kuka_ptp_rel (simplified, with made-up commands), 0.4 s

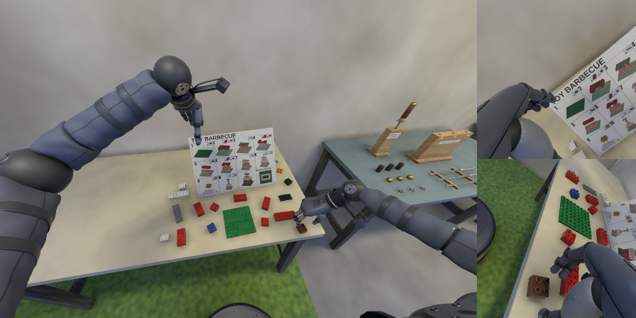R joints 16 68 -36 98 102 -60 -73, 411 -332 54, 0 0 -100, 18 98 0, 51, tips 15 14 124, 24 80 125, 6 80 125, -10 40 66, -21 39 60. L joints 89 22 -66 91 55 -97 59, 608 58 396, 0 0 -100, -100 0 0, 96, tips 15 12 123, 21 -106 124, 4 -106 125, -13 -107 122, -28 -104 102. Torso joints 701. Base. Head -8 41. Camera 133 -11 680, 74 -10 -66, -13 -99 0

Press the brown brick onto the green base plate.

R: PTP_REL {A1 5.34, A2 -4.53, A3 -2.10, A4 -3.22, A5 -0.78, A6 -12.28, A7 -12.13}
R: GRIP(51.1)
